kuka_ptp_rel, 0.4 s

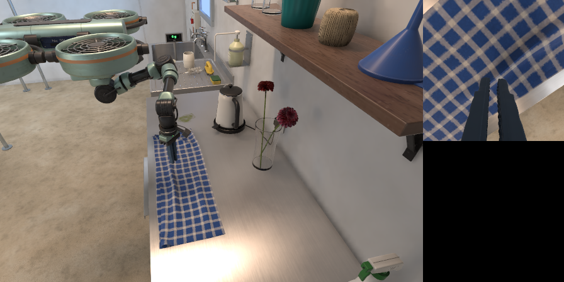R joints -1 109 95 105 74 78 -59, 318 -334 96, 2 -5 -100, -69 -73 2, 9. Torso joints 562. Camera 310 -1120 784, 17 77 -61, 98 -22 -1

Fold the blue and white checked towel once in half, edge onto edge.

PTP_REL {A1 -17.83, A2 -1.08, A3 -4.74, A4 11.68, A5 -0.12, A6 2.32, A7 -8.03}
GRIP(16.0)
